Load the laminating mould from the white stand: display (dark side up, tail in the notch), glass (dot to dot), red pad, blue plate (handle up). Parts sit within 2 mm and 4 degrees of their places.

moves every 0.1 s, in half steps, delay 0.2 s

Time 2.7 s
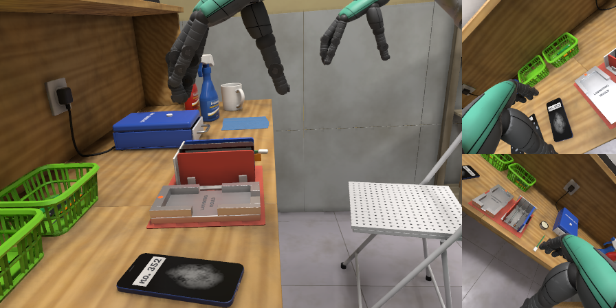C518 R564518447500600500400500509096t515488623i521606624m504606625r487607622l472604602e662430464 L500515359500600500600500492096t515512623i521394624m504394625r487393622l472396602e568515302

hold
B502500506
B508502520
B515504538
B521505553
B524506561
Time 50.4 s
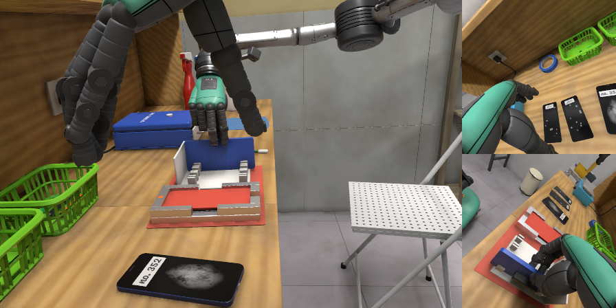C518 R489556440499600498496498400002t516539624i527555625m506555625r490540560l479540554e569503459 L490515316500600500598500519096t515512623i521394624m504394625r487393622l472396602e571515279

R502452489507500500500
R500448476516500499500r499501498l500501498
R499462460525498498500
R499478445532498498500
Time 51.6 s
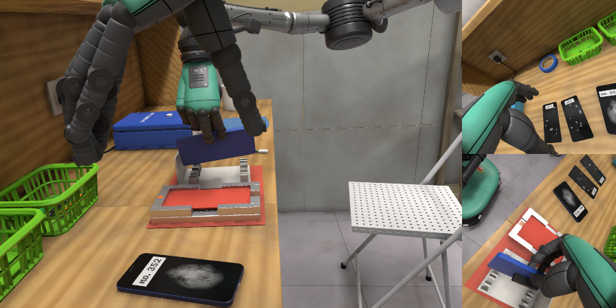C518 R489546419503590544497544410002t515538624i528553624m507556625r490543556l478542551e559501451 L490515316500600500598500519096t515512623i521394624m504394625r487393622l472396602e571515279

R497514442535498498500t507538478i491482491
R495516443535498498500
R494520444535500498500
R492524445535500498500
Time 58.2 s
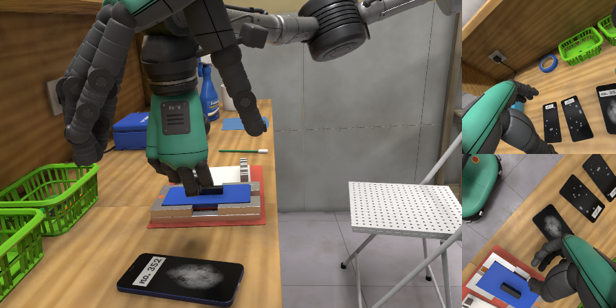C518 R486546374502574568498568426017t515530624i524563625m506563625r490540566l478539559e543502415 L490515316500600500598500519096t515512623i521394624m504394625r487393622l472396602e571515279

hold
hold
hold
hold
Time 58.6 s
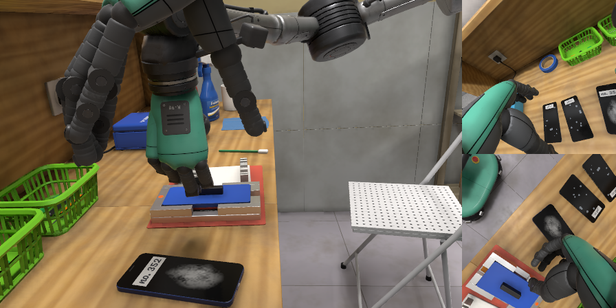C518 R486546374502574568498568426017t515530624i524563625m506563625r490540566l478539559e543502415 L490515316500600500598500519096t515512623i521394624m504394625r487393622l472396602e571515279

done
